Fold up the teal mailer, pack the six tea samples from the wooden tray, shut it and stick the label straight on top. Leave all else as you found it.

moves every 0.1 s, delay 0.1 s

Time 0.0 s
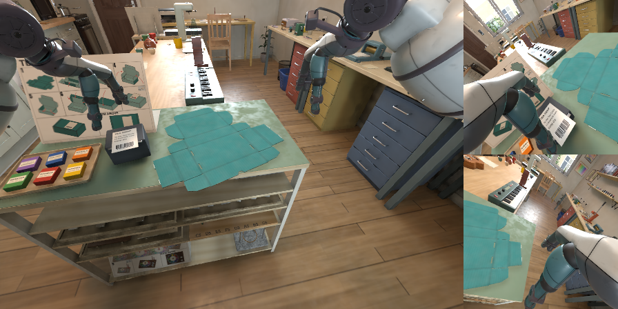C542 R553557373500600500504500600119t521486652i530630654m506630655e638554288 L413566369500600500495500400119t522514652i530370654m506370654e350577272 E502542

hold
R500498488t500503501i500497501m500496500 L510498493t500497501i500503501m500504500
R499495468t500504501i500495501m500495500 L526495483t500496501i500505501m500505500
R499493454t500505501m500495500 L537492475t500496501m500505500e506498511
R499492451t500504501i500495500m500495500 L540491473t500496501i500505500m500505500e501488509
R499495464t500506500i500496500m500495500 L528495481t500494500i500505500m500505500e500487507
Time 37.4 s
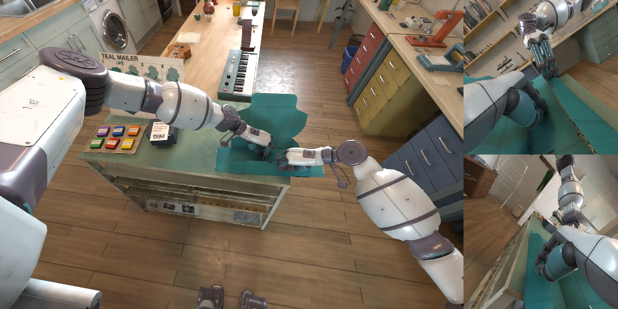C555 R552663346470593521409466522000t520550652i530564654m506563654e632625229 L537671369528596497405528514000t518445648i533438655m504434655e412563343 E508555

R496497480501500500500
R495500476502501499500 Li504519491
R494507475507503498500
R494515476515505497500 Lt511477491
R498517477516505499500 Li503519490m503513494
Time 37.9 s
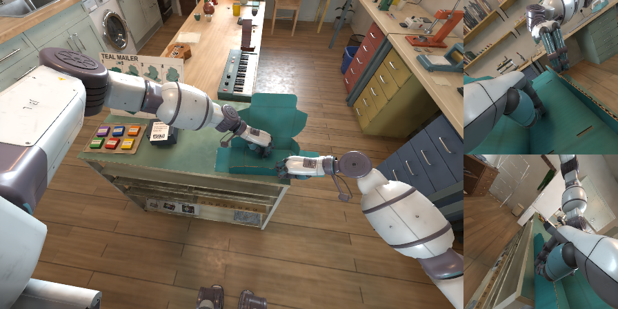C555 R549663336473592527409466522000t520550652i530564654m506563654e635624217 L537671369528596497405529514000t514442648i526439653m504434654e412563343 E508555

R507511481509501503500 Lt510480491i504517492m503512495
R518505487500496508500 Lt508487494i504513494m502510496
R526500494490492514500 Lt507494497i504508497m501508497
R529496497484489517500 Lt507501500i505503500m501505499
R529494499482487517500 Lt503509503i500495503m501502501
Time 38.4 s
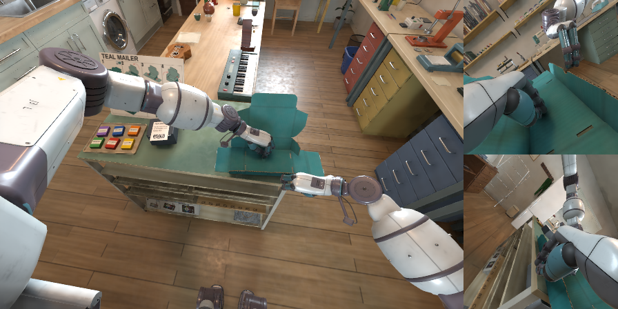C555 R555667327463586535412456518000t520550652i530564654m506563654e637621203 L537671369528596497405528514000t517440648i532441653m504433654e412563343 E508555

R523496499485489514500 Lt502509502m501501501
R512498501 Li501495502
Lt503502501i500500499m500503500
Lt504489497i499511495m501507498
R500500501499500500500 Lt506477491i497519490m501512495
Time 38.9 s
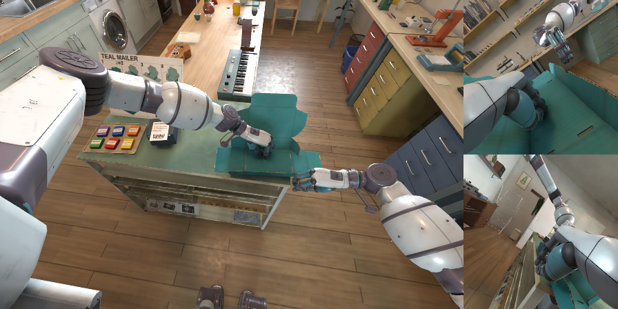C555 R563664325444582512420442516000t520550652i530564654m506563654e637622210 L537671369528596497405528514000t518445648i532436655m505433654e412562343 E508555

R509503504499498503500 Lt506476489i497519490m502513494
R525508509500494508500 Lt507478490i499519490
R538512513501492512500
R542513514501491514500 Li504520491
R537510516501492511500 Lt511477491i503520491
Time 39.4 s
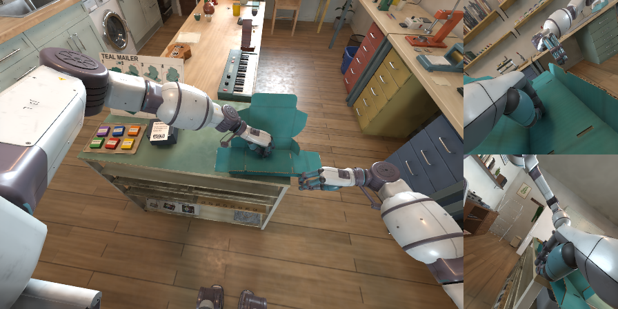C555 R572666327435575509425434510000t520550652i530564654m506563654e634625216 L537671369528596497405528514000t514442648i526438653m504434654e412563343 E508555

R525503519
R513498522500498501500 Lt509480491i503519491m502512495
R507496525499498499500e499496529 Lt507488494i501514494m502509497
R503497519 Lt506495497i502509497m502507498
Lt505502500i503504499m502504499
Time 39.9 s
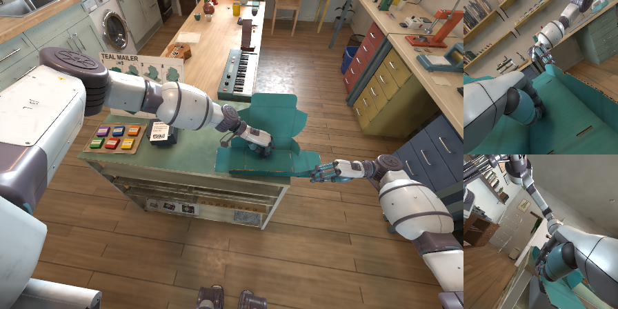C555 R584667337427568504432426503000t520550652i530564654m506563654e631626232 L537671369528596497405528514000t515441648i528438654m503433654e412563343 E508555

R500502502500500500500 Lt502509502i499497501m501502500
Lt502509503i500495502m500501501
Lt502508502
L500501501500500500500
hold
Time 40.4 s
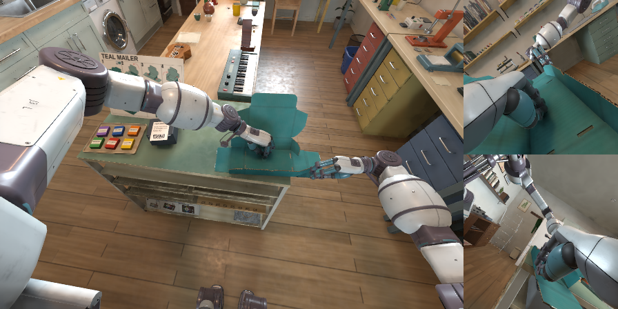C555 R584667339427568504432427503000t520550652i530564654m506563654e630626234 L537671369528596497405528514000t517445649i532437655m504433655e412562343 E508555

Lm501502500
Lt500503502m501501499
Lm501501499
Lt501495499i499506497m500504498
L500505499t503483493i498514493m501508496
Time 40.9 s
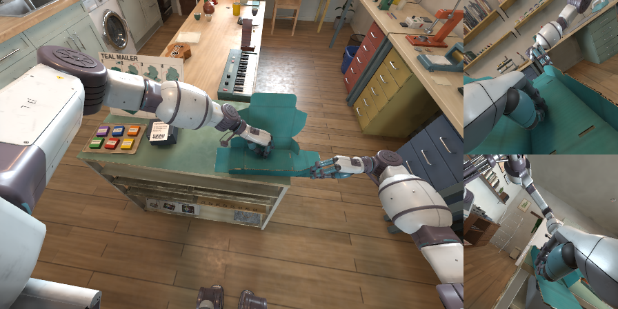C555 R584666339427568504432427503000t520550652i530564654m506563654e631626234 L537670369528596497405528514000t519448650i533435656m505435655e411562343 E508555

R500502501 L500510497499500501500t504472487i498521490m501511494
R499501505 L500514496498500501500t504474488i497518491
R495499515499499500500 L499514496
R490498524 Li505521491
R484497528500498500500 Lt508476490i504521490
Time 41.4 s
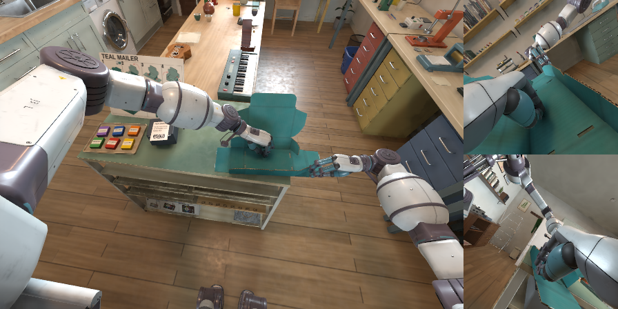C555 R584666342427568503432427503000t520550652i530564654m506563654e629626238 L537671370528596497405528514000t516444648i525436654m504437653e412562344 E508555

R479498524
R476499518500498499500 Lt509476490
R475500511 Li503522490
R476501507500499500500e494503506 Li502523489m502511495
R477503502500499500500
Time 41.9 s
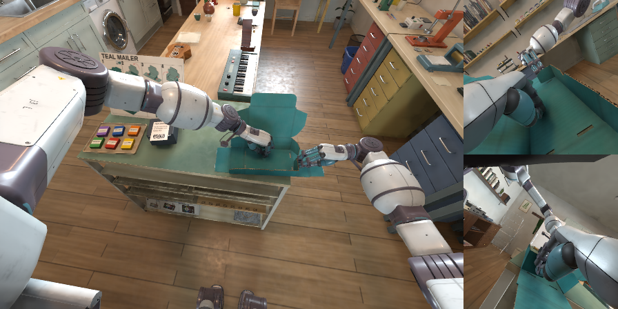C555 R572665352427568500432427501000t520550652i530564654m506563654e623628249 L537671369528596497405528514000t516442649i527436654m504436653e412562343 E508555

R478504498500498500500i500499500
R480505494
R489503497
R497501500
hold
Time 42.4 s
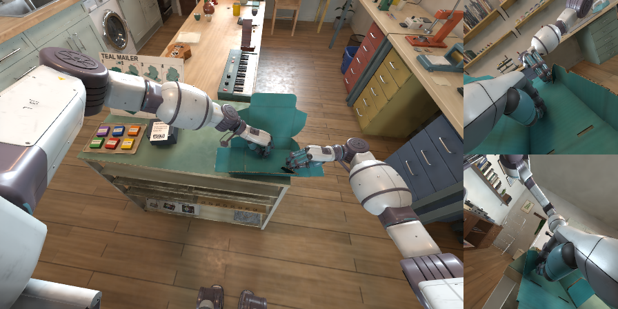C555 R562667351427568498432427499000t520550653i530564655m506563654e620630248 L537671369528596496405528513000t517442649i530436654m505436653e412563343 E508555

hold
hold
R500497501
R499482498500502500500
R502469497500504500500
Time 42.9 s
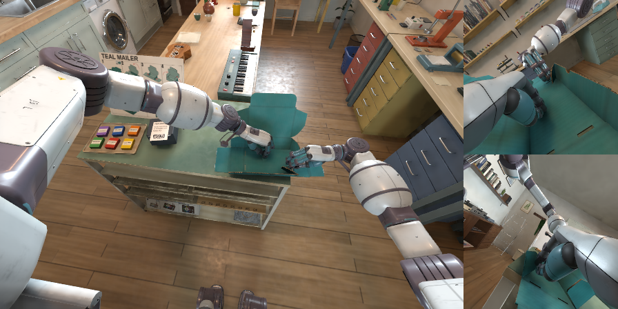C555 R561665351427568499432427499000t520550653i530564655m506563654e620630248 L537671369528596496405528513000t518442649i530436654m505436653e412562343 E508555

R513472498500504501500
R528482502500504501500e514490493
R545494506500504501500e515488499
R557500510500504502500e513487505
R555503509500503502500
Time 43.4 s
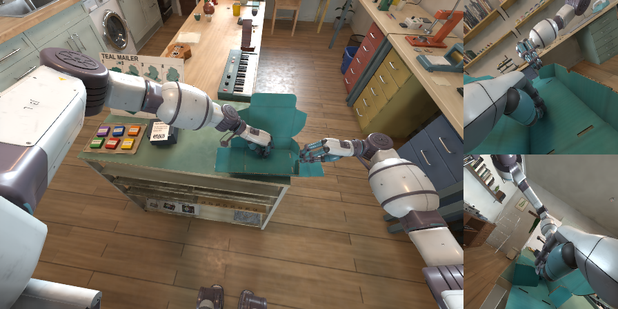C555 R576654351427568505432427504000t520550653i530564655m506563654e628626243 L537671369528596496405528513000t518442649i530436654m505436653e412563343 E508555

R545502508500503501500
R524502505
R507502502
hold
R500501501
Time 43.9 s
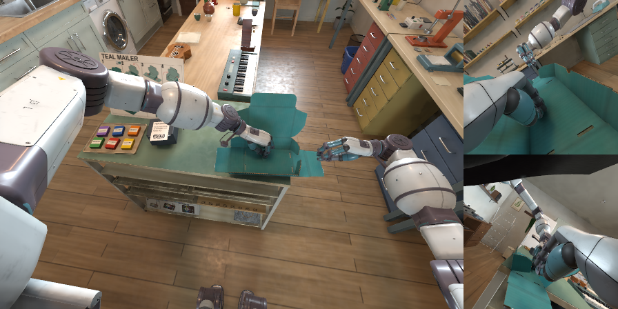C555 R591655353426567507434425507000t520550653i530564655m506563654e631623245 L537671369528596496405528514000t518442649i530436654m505436653e412563343 E508555

R499499502500500498500t501501500m500501500 L500509496
R492491505499500491500t501493501i500507501m500509501 L500494497
R484483507499499484500t501479501i501522501m500523501 L499475497
R476477507499499480500t501476501i500526501m500527500 L495455498500499500500
R469479505498500478500t500477500i499525500m500519500e516479505 L486452494500496499500t508477489
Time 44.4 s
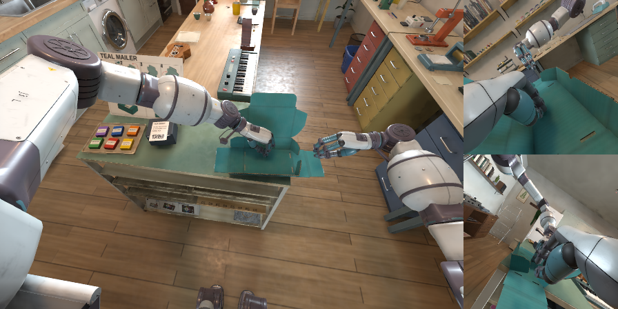C555 R586650355438578506422437507019t521538654i531576656m506578655e633619244 L536663368527596496405528513000t517442649i530437654m504436654e410557342 E508555

R461486505498500479500i499514499m500513500e511482510 L470462488499492498500
R456492505498500480500 L455474487499490495500
R453498504498500483500m500504500 L445487495499493491500
R453502504499500486500 L441498504498498488500
R453504504499500487500 L440505513498501486500t506483493i499517492m502509496
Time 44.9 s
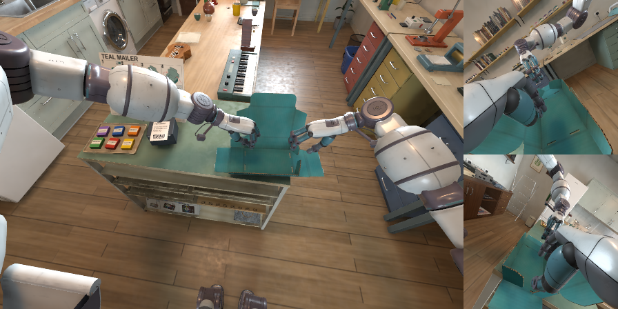C555 R567646358470595502405470508055t521520653i530595655m506595655e638612251 L516647365537593500407537501000t518442649i530437654m504436654e386547334 E508555

R456505504499500487500 L442510520499503485500t505490496i500512495m501506497e459547460
R463512502499500488500 L450516531500503486500t504497498i500507497m501504498e482541475
R471520501499500491500 L460521540500502488500t502504501i500502500m500501500
R481528502500500495500 L473521542499501491500t502508502i500499501m500500501
R491538500500500498500 L483521537499500494500t501507502
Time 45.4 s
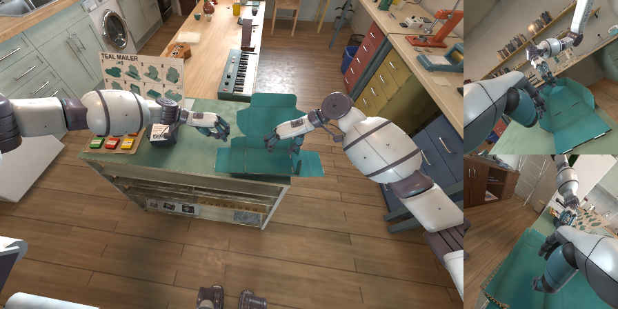C555 R547651360492600500401492509055t521520653i530596655m506595655e631613263 L490652380558582497418558504000t518444649i531437655m505436655e369568317 E508555

R497537499500500499500 L493513522500500497500i500499500
R500528500 L498505507
R500515499 L500501500t501496498i500503498m501502498
Lt503482493i499512494m501506496
Lt505471487i498520490m501510494
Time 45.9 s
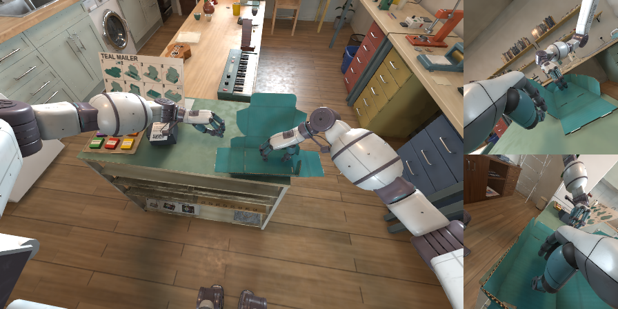C555 R546665360493600500401493509055t521520653i530596655m506595655e626618262 L487656388561579496421561504000t519449650i532437654m505437654e374575319 E508555

Lt504478491i498514494m501507496
Lt503487495i500509496m501504498
Lt504495498i504506499m501502500
R500501499 Lt501503500i500499500m500499500
R499501498 Lt500507502i500497502m500498501
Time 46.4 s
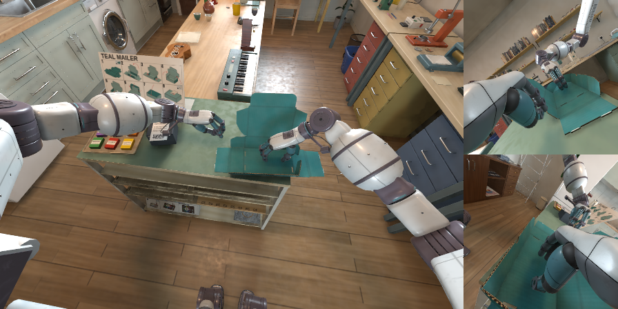C555 R546665360493600500401493509055t521520653i530596655m506595655e626618262 L487656388561579496421561504000t519446649i532438654m505437654e374575319 E508555

Lt500505501i500497501
hold
Lt501496499i499505498m500502499
Lt503482494i499510495m501507497
R499505501 L502505503t505471487i498516491m501511494
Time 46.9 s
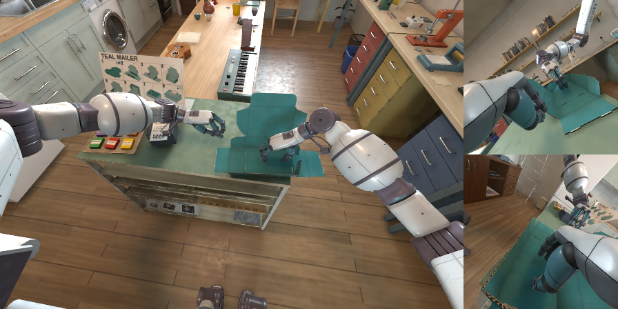C555 R545666359493600500401493509055t521520653i530596655m506595655e627618261 L487656388561579496421561504000t519451651i531440654m505436654e374575319 E508555

R497514502 L506513508t504477490i499511494m501507496
R497520501 L509521513t504486494i501506496m501504498
R499519501 L511526516t504494497i506503498m501502499
R500515500 L515523514t501503500i500497501m500499500
L520518508t500507502i499495503m500498501
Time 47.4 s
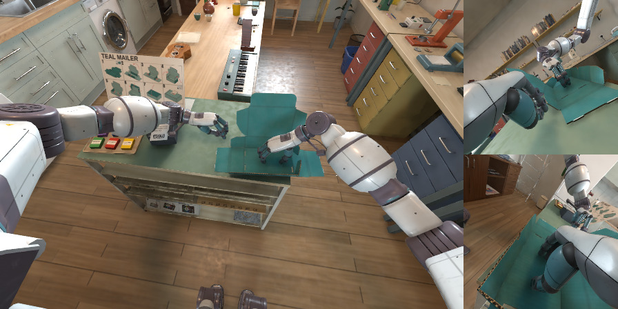C555 R545670361494600500401494509055t523520653i530596655m506595655e625620263 L492665394561579496421561504000t519446649i533439653m505437654e382581323 E508555

L524511503
R501514500 L525506501
L516502496500499500500t502489496i499508496m500504498
L502497488500498500500t504476491i498517492m501509496
Rt498500501 L493492482500496500500t505470487i498520489m501511494
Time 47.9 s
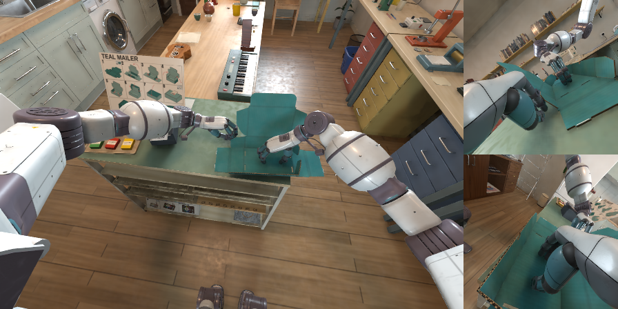C555 R545671361497600500400497509054t522521653i530596655m506595655e624619263 L502670393561579496421561503000t519448649i532438654m505437654e390586326 E508555

L494490477501494500500t503480492i498513494m501507497e468489484
L500489475500493500500t503489496i499508497m501504498e470491483
Rt498500501 L506489475500493500500t504496499i504505499m501502499e474495482
L513491477500492500500t501504501i499498501m500499500
Rt498500501 L519492480500492499500t500508502i499496502m500498501
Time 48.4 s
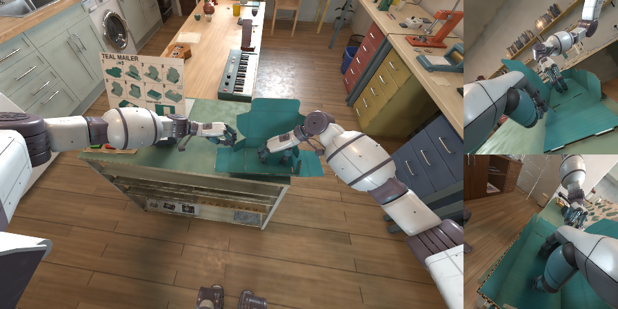C555 R545671361497600500400497509055t522521653i530596655m506595655e625620264 L501664380560580504420560494000t519444649i533438654m505437654e375582318 E508555

L524494484500493499500i500496501
L527497489500493500500
Rt497499500 L528499494500492500500t501497499i500503498m500502499
L526502498500492500500t503483493i499509495m501506496
L524505501500492500500t504471487i498516491m501510495
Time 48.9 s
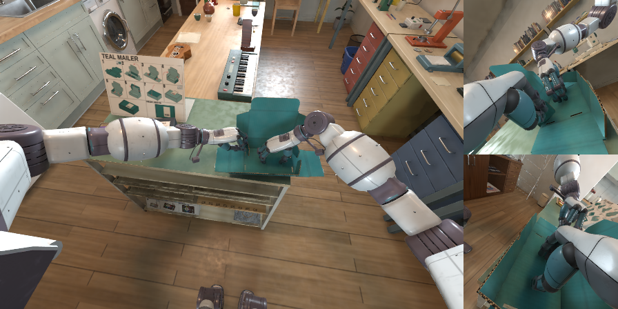C555 R545671361497600500400497509055t522521654i530596655m506595655e625619264 L514662373559580513422560482000t519451650i532440654m505437654e373586313 E508555

L524507505500492499500t503478490i499512493m501507496
L518506507500494499500t503488495i502508496m501504498
L509504505t504495498i506504499m501502499
L502501504501499500500t501504501i499496502m500499501
Lt500508502i499493503m500498501
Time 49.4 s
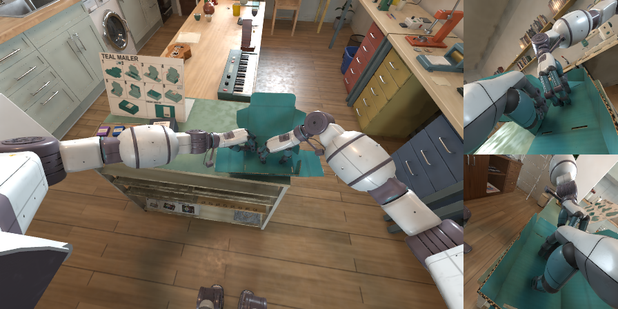C555 R545671361497600500400497509055t522521653i530596655m506595655e625620263 L522664374558579518425561475000t519445648i533439653m505437654e377595312 E508555

hold
Li500498501
L499494499500502500500t501489497i499508497m500503499
L496480494500506500500t504476491i498517492m501507496
L490472487500510500500t505470487i497521489m501510495
